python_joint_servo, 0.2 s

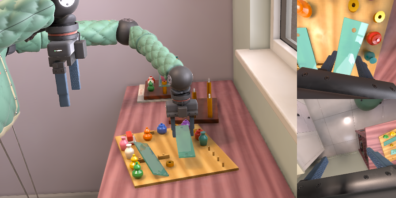R joints 145 87 -121 123 -75 108 -142, 524 -526 1179, 0 0 -100, 0 100 0, 110. L joints 85 31 -99 98 84 -79 -19, 776 45 828, 0 1 -100, 100 5 0, 53. Torso joints 637. Base. Camera 755 -1461 1463, -6 95 -31, 100 4 -7
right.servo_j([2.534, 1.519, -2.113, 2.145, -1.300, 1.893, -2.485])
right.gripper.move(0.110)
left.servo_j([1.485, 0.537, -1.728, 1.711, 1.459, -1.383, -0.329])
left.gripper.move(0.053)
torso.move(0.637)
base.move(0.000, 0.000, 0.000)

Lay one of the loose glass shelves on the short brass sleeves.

left.servo_j([1.484, 0.540, -1.726, 1.715, 1.457, -1.377, -0.337])
left.gripper.move(0.045)
